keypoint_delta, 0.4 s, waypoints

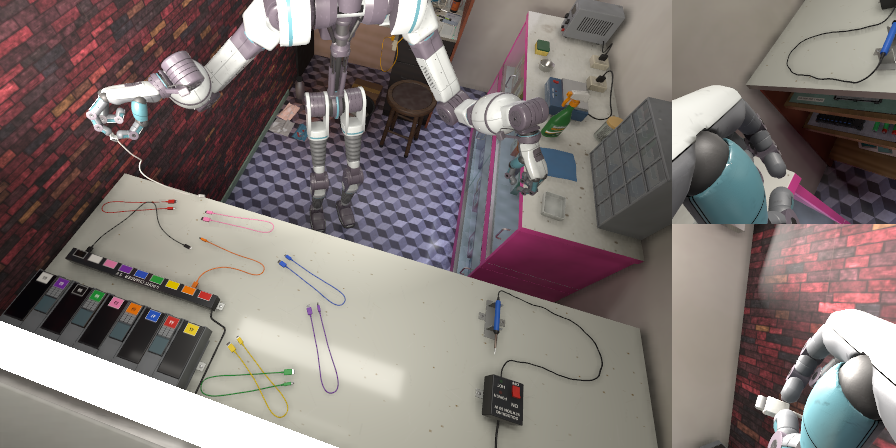R -554 666 636, -39 68 -62, -79 -59 -16, 1, tips 24 43 133, 27 73 135, 9 56 79. L 668 901 690, 1 100 0, -54 1 84, 2, tips 24 -42 133, 27 -75 135, 9 -54 93. Base. Camera 1102, 4 86 50, 100 -5 0

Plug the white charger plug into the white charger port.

R502439455486482489489495505t501513494i502489494m500500500 L500500500497501504502501496t500500500i499500499m500500501 B500500500
